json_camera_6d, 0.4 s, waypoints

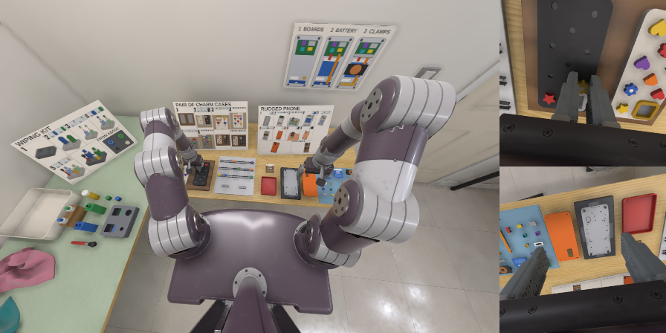R 264 44 727, 0 48 87, -100 -5 3, 94. L -306 12 972, 0 48 88, -100 -7 4, 15. Base. Camera 1708, 0 -48 -88
{"right": {"position": [0.264, 0.044, 0.727], "rotation": [-0.059, 0.873, -0.484, -0.998, -0.052, 0.028], "gripper": 0.094}, "left": {"position": [-0.306, 0.012, 0.972], "rotation": [-0.081, 0.873, -0.480, -0.997, -0.072, 0.037], "gripper": 0.015}, "base": [0.000, 0.000, 0.000]}

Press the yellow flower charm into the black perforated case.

{"right": {"position": [0.264, 0.044, 0.727], "rotation": [-0.059, 0.874, -0.483, -0.998, -0.052, 0.028], "gripper": 0.094}, "left": {"position": [-0.304, 0.016, 0.976], "rotation": [-0.082, 0.873, -0.480, -0.997, -0.072, 0.038], "gripper": 0.000}, "base": [0.000, 0.000, 0.000]}
